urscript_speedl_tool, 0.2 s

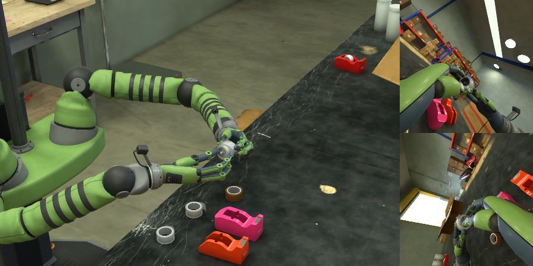R -4 792 1355, 54 -10 84, 83 26 -50, 23, tips 20 67 141, 23 106 144, 6 103 144. L 14 822 1390, -54 -5 -84, -80 34 50, 38, tips 26 -64 142, 23 -119 140, 5 -115 143. Camera 986, -1 48 88, 100 3 0

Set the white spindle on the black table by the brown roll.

speedl(in_tool([0.008, -0.002, -0.067, 0.00, 0.00, 0.00]), a=5) # right
rq_move(216) # right
set_thumb([0.005, -0.008, 0.003]) # right
set_index([0.001, -0.005, -0.001]) # right
set_middle([0.000, -0.005, 0.000]) # right
speedl(in_tool([0.000, 0.000, 0.000, 0.00, 0.00, 0.00]), a=5) # left
rq_move(206) # left
set_thumb([0.000, 0.000, 0.000]) # left
set_index([0.000, 0.000, 0.000]) # left
set_middle([0.000, 0.000, 0.000]) # left
